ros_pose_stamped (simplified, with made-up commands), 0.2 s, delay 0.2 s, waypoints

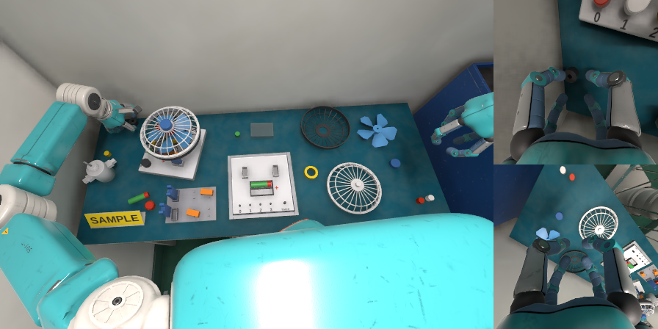R 289 -340 256, 0 1 -100, 12 99 1, 28, tips 0 -21 123, 21 0 123, 0 21 123, -21 0 123. L 576 473 49, 32 -2 -95, -70 -68 -22, 44, tips 0 29 123, 29 0 123, 0 -28 123, -29 0 123. Base. Camera 110 109 694, 38 -3 -93, -12 -99 -2
right_pose: {position: {x: 0.2891, y: -0.3398, z: 0.2563}, orientation: {x: 0.058, y: 0.998, z: 0.005, w: 0.001}}
right_gripper: {position: 0.0284}
right_thumb: {thumb_x: 0.0000, thumb_y: -0.0206, thumb_z: 0.1233}
right_index: {index_x: 0.0212, index_y: 0.0000, index_z: 0.1232}
right_middle: {middle_x: 0.0000, middle_y: 0.0212, middle_z: 0.1231}
right_ring: {ring_x: -0.0211, ring_y: 0.0000, ring_z: 0.1232}
left_pose: {position: {x: 0.5759, y: 0.4731, z: 0.0492}, orientation: {x: -0.903, y: 0.399, z: -0.151, w: 0.056}}
left_gripper: {position: 0.0438}
left_thumb: {thumb_x: 0.0000, thumb_y: 0.0288, thumb_z: 0.1230}
left_index: {index_x: 0.0287, index_y: 0.0000, index_z: 0.1232}
left_middle: {middle_x: 0.0000, middle_y: -0.0285, middle_z: 0.1231}
left_ring: {ring_x: -0.0287, ring_y: 0.0000, ring_z: 0.1231}
base: {forward: 0.0000, left: 0.0000, turn_left: 0.000}

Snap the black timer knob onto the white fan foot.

right_pose: {position: {x: 0.2886, y: -0.3408, z: 0.2556}, orientation: {x: 0.058, y: 0.998, z: 0.005, w: 0.001}}
right_gripper: {position: 0.0283}
right_index: {index_x: 0.0211, index_y: 0.0000, index_z: 0.1232}
right_middle: {middle_x: 0.0000, middle_y: 0.0214, middle_z: 0.1234}
right_ring: {ring_x: -0.0210, ring_y: 0.0000, ring_z: 0.1233}
left_pose: {position: {x: 0.5819, y: 0.4724, z: 0.0272}, orientation: {x: -0.903, y: 0.399, z: -0.147, w: 0.056}}
left_gripper: {position: 0.0440}
left_index: {index_x: 0.0288, index_y: 0.0000, index_z: 0.1231}
left_middle: {middle_x: 0.0000, middle_y: -0.0286, middle_z: 0.1230}
left_ring: {ring_x: -0.0288, ring_y: 0.0000, ring_z: 0.1231}
base: {forward: 0.0000, left: 0.0000, turn_left: 0.001}
